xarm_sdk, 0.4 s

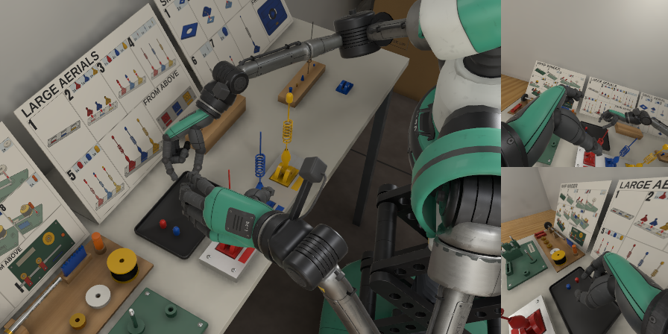R 563 31 115, -17 64 -75, 97 25 0, 14, tips 15 26 124, 15 66 125, 7 44 74, -10 40 66, -22 39 59. L 408 246 371, 21 -80 -57, -98 -14 -17, 96, tips 15 12 123, 21 -106 124, 4 -106 125, -13 -107 122, -28 -104 102. Base. Camera 259 802 1081, 13 -64 -76, -98 -20 0
right.set_servo_cartesian([563.0, 30.8, 114.7, 179.9, -41.6, 104.6])
right.set_gripper_position(121)
right.move_thumb(15.3, 26.2, 124.5)
right.move_index(14.9, 66.2, 125.2)
right.move_middle(6.6, 43.7, 73.8)
right.move_ring(-9.6, 39.9, 65.9)
right.move_little(-21.7, 39.1, 59.4)
left.set_servo_cartesian([407.6, 245.5, 371.3, -163.6, -53.7, -95.2])
left.set_gripper_position(850)
left.move_thumb(15.0, 12.0, 123.1)
left.move_index(21.1, -105.6, 124.2)
left.move_middle(4.0, -106.2, 125.3)
left.move_ring(-12.6, -106.9, 121.5)
left.move_little(-28.1, -104.4, 102.2)
base.move(0.0, 0.0, 0.0)

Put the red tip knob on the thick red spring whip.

right.set_servo_cartesian([604.5, 59.5, 59.9, 180.0, -41.1, 100.6])
right.set_gripper_position(127)
right.move_thumb(15.5, 25.5, 124.4)
right.move_index(14.7, 66.4, 125.2)
right.move_middle(6.5, 43.7, 73.0)
right.move_ring(-9.7, 40.0, 65.5)
right.move_little(-21.5, 39.1, 59.4)
left.set_servo_cartesian([407.7, 245.8, 371.4, -163.6, -53.7, -95.3])
base.move(0.1, 0.0, 0.0)
